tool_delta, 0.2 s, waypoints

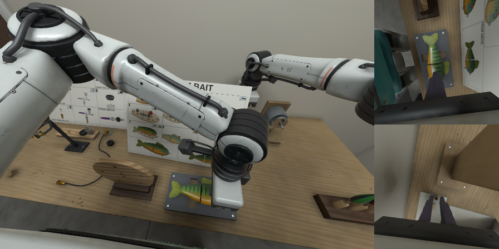R 237 412 439, 0 100 -1, -6 -1 -100, 21. L 77 397 111, 0 100 0, 16 0 99, 0. Base. Head 7 46. Camera 456, 0 72 69, 100 0 0

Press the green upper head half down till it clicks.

R500500500 L500500503500499500501 B500500500 E499500
